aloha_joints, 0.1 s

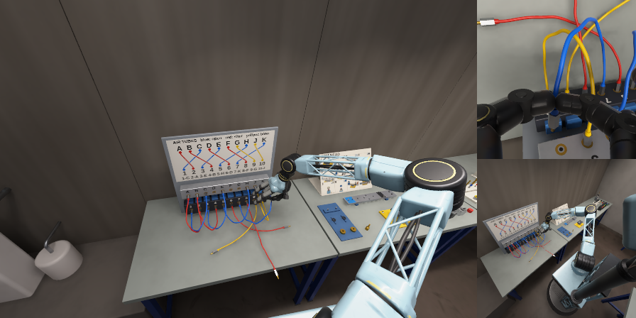R joints 62 68 71 107 -65 53 -53, 717 -100 209, 12 23 -97, 4 97 24, 0, tips 0 -13 160, 30 95 176, 0 8 160, -30 95 177. Torso joints 686. Base. Head -9 36. Camera 27 189 1004, 80 -12 -58, -15 -99 0
[1.075, 1.193, 1.240, 1.860, -1.141, 0.929, -0.928, 0.00, 0.000, -0.013, 0.160, 0.030, 0.095, 0.176, 0.000, 0.008, 0.160, -0.030, 0.095, 0.177, 0.686, 0.000, 0.000, 0.000, -0.151, 0.621]

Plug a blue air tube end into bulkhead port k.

[1.022, 1.259, 1.255, 1.754, -1.121, 0.981, -1.096, 0.00, 0.000, 0.006, 0.146, 0.030, 0.095, 0.176, 0.000, -0.018, 0.141, -0.030, 0.095, 0.176, 0.685, 0.000, 0.000, -0.001, -0.154, 0.622]
